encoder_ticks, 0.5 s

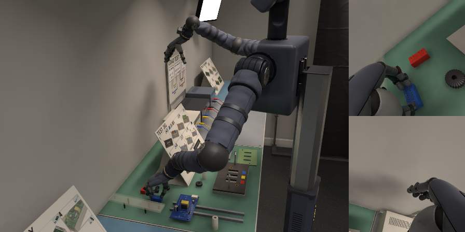R joints 87 34 -61 95 -122 96 -129, 609 -149 511, 0 0 -100, 100 0 0, 96, tips 15 -12 123, 21 106 124, 4 106 125, -13 107 122, -28 104 102. L joints 2 57 -47 103 -1 -47 80, 413 344 32, 2 0 -100, -97 -25 -2, 30, tips 15 -35 123, 23 -81 125, 6 -81 124, -10 -41 62, -21 -40 56. Torso joints 930. Base. Camera -251 1221 822, 50 -78 -36, -85 -53 -5
3036,2432,1353,3131,658,3141,583,96,15,-12,123,21,106,124,4,106,125,-13,107,122,-28,104,102,2068,2697,1517,3215,2036,1514,2962,30,15,-35,123,23,-81,125,6,-81,124,-10,-41,62,-21,-40,56,930,0,0,2048

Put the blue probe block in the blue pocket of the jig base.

3036,2433,1354,3133,659,3141,583,96,15,-12,123,21,106,124,4,106,125,-13,107,122,-28,104,102,2053,2724,1523,3320,2058,1431,2963,11,17,-49,118,23,-70,124,6,-74,123,-11,-42,60,-21,-40,55,929,0,0,2048
